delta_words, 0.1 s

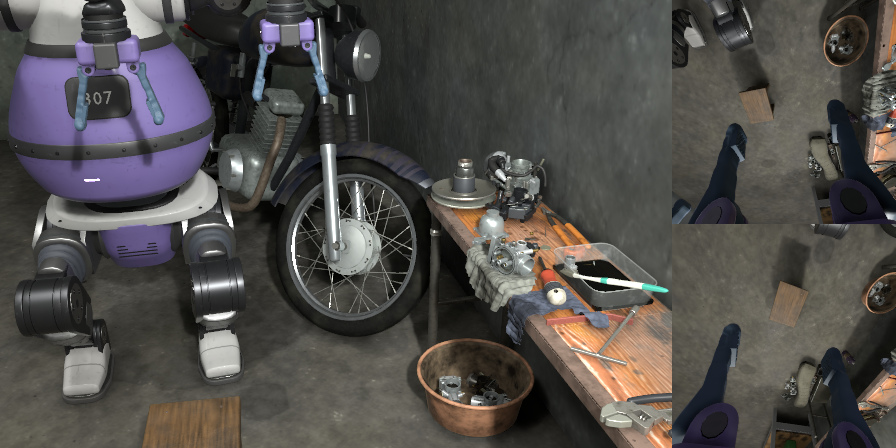R -339 298 1049, 0 100 0, 98 0 19, 100. L -88 304 1219, 0 100 0, 98 0 19, 100. Camera 615, -1 42 91, 100 3 0

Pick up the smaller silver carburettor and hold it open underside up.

R right 0 L right 0
